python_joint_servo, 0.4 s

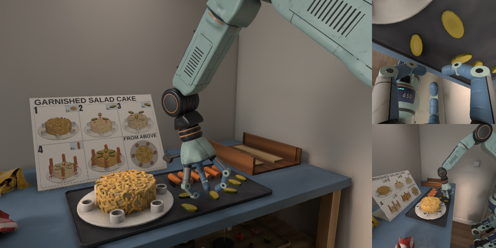R joints -9 37 97 -12 56 102, 430 36 44, -28 -20 -94, 13 -98 17, 35, tips 0 -25 133, 22 13 132, -22 12 132. Torso joints 270. Base. Camera -111 423 352, 85 -49 -19, -50 -87 1
arm.servo_j([-0.163, 0.650, 1.695, -0.211, 0.982, 1.781])
arm.gripper.move(0.035)
arm.move_thumb(0.000, -0.025, 0.133)
arm.move_index(0.022, 0.013, 0.132)
arm.move_middle(-0.022, 0.012, 0.132)
torso.move(0.270)
base.move(0.000, 0.000, 0.000)

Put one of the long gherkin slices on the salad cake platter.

arm.servo_j([-0.172, 0.638, 1.713, -0.204, 0.947, 1.754])
arm.gripper.move(0.041)
arm.move_thumb(0.000, -0.029, 0.133)
arm.move_index(0.025, 0.015, 0.132)
arm.move_middle(-0.025, 0.014, 0.132)
